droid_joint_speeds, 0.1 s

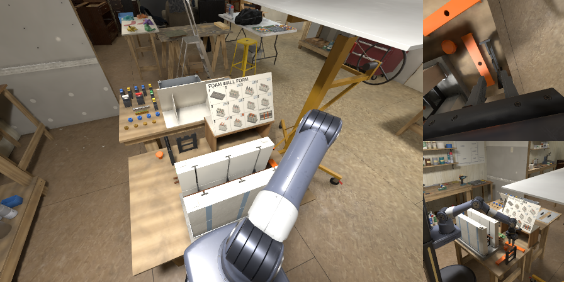R joints 58 72 40 0 68 -54, 400 -537 211, -1 0 -100, -7 -100 0, 32. Torso joints 574. Base. Head -20 47. Camera 16 123 920, 64 -24 -73, -35 -94 0

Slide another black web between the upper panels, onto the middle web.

[0.01, 0.08, -0.05, 0.03, 0.00, -0.10, 0.71, 0.001, 0.000, 0.000, 0.00, 0.00, 0.00]
